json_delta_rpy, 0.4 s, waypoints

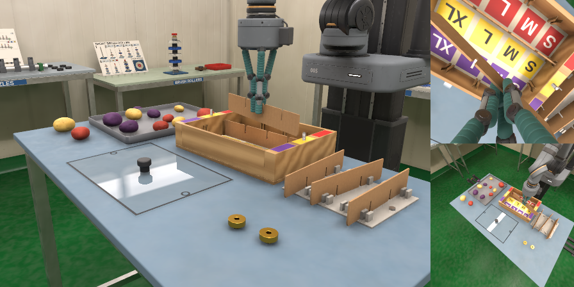R 458 47 136, 0 1 -100, -98 19 0, 7. Base. Camera 1079 649 336, -60 -74 -32, -77 63 0

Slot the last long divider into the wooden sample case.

{"arm": {"position": {"x": 3.6, "y": -51.1, "z": -14.4}, "rotation": {"roll": -0.4, "pitch": 0.0, "yaw": 13.9}, "grip": 0.00}, "base": {"forward": 0.0, "left": -0.2, "turn_left": 0.0}}
